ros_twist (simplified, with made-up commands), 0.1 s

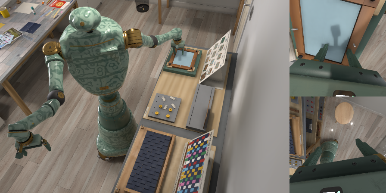R 576 -360 403, 0 1 -100, 0 -100 -1, 110. L -291 646 82, 7 11 -99, -50 -86 -13, 60. Base. Camera 1223 138 1510, -61 7 -79, 19 98 -6

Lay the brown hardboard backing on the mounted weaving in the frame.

right_twist: {linear: {x: 0.000, y: 0.000, z: 0.000}, angular: {x: 0.00, y: 0.00, z: 0.00}}
right_gripper: {position: 0.110}
left_twist: {linear: {x: 0.000, y: 0.000, z: 0.027}, angular: {x: -0.14, y: 0.05, z: -0.01}}
left_gripper: {position: 0.060}
cmd_vel: {linear: {x: 0.000, y: 0.000}, angular: {z: 0.00}}
